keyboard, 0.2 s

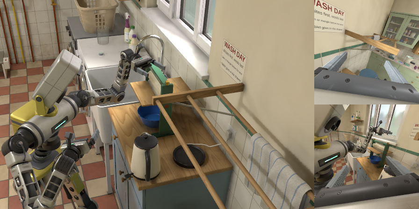R -282 962 1211, 19 7 98, 92 -35 -15, 110. L 15 859 1616, 72 7 -69, -69 -3 -72, 110. Camera 1337, 2 55 84, 100 -3 0

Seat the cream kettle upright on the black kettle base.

R> r19 L> r19
